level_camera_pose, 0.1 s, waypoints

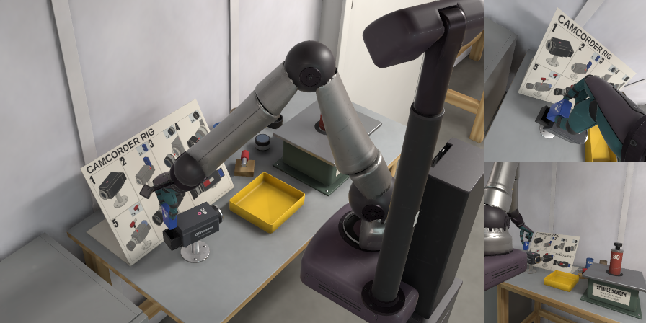R -182 1094 1118, 0 100 0, -56 0 83, 19, tips 15 23 124, 15 68 125, 6 45 63, -10 42 56, -22 42 51. Camera 1298, 0 64 77, 100 0 0
R455774530500600500444500583019t500500500i500500500m500500500r500500500l500500500

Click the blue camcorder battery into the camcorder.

R455776530498600493444504583004t502520495i503481494r500499501
